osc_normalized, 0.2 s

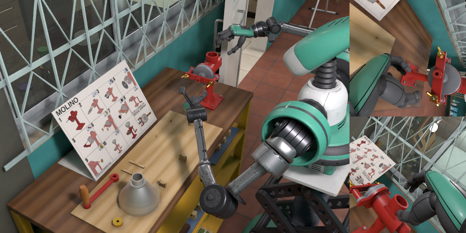R 516 -177 284, 46 39 -80, 61 52 60, 50, tips 15 15 124, 24 79 125, 6 80 125, -10 40 66, -21 39 59. L 501 18 146, 8 -100 -5, -75 -9 65, 50, tips 22 -17 124, 23 -82 126, 7 -82 125, -10 -40 66, -22 -39 60. Base. Camera -166 1081 1024, 47 -63 -62, -80 -60 0

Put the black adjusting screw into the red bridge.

[0.000, 0.000, 0.000, 0.000, 0.000, 0.000, -0.04, 0.000, 0.000, 0.000, 0.000, 0.000, 0.000, 0.000, 0.000, 0.000, 0.000, 0.000, 0.000, 0.000, 0.000, 0.000, -0.013, 0.073, -0.051, 0.140, -0.151, -0.103, -0.14, -0.023, 0.016, 0.001, 0.000, 0.000, 0.000, 0.000, 0.000, 0.000, 0.000, 0.000, 0.000, 0.000, 0.000, 0.000, 0.000, 0.000, 0.000]
